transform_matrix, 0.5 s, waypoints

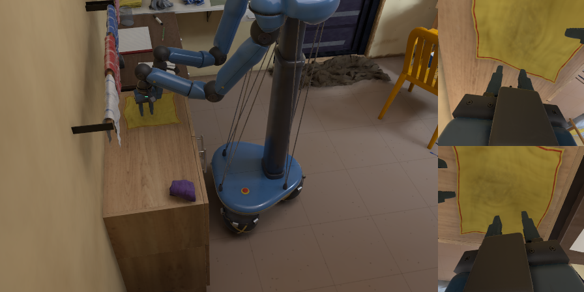R 524 -57 883, 20 3 -98, 34 -94 4, 45. L 578 76 881, 5 0 -100, -98 -17 -5, 36. Base. Camera 507 1582 2124, -13 -70 -71, -98 17 1
right matrix: 0.917 0.343 0.205 0.524 0.344 -0.938 0.033 -0.057 0.204 0.040 -0.978 0.883; gripper: 0.045
left matrix: 0.170 -0.984 0.050 0.578 -0.985 -0.170 0.003 0.076 0.006 -0.050 -0.999 0.881; gripper: 0.036
base: 0.000 0.000 0.000

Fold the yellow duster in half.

right matrix: 0.921 0.335 0.199 0.524 0.336 -0.941 0.031 -0.051 0.197 0.038 -0.980 0.883
left matrix: 0.170 -0.984 0.050 0.578 -0.985 -0.170 0.003 0.075 0.005 -0.050 -0.999 0.881
base: 0.000 -0.006 0.000
